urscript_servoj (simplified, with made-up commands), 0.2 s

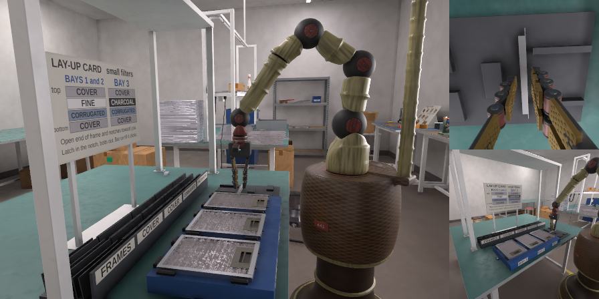R joints 47 -6 53 100 0 34 95, 330 -314 792, 0 0 -100, 62 -79 0, 22. Torso joints 111. Base. Camera 1150 582 1152, -63 -76 -17, -77 64 -2
servoj([0.8116, -0.1133, 0.9202, 1.7392, 0.0056, 0.5907, 1.6589])
rq_move(212)
set_torso([0.111])
set_base([0.000, 0.000, 0.0000])

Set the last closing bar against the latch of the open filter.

servoj([0.8122, -0.0975, 0.9360, 1.7345, 0.0029, 0.5595, 1.6606])
rq_move(213)
set_base([0.000, 0.000, -0.0001])
